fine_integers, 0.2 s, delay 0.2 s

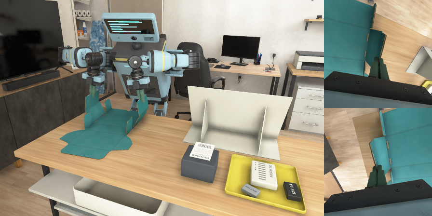R 528 -137 938, 0 -16 -99, 3 99 -16, 2. L 536 159 937, 0 16 -99, 3 99 16, 2. Base. Camera 1619 528 1350, -90 -22 -37, -24 97 1
52774,-13663,93780,539,31255,-2473,209,53574,15877,93677,-545,-31286,-2581,241,0,0,0

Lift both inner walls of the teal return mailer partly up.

52575,-18352,91123,591,31220,1704,0,53819,20472,91036,-551,-31318,1754,0,13,-7,1
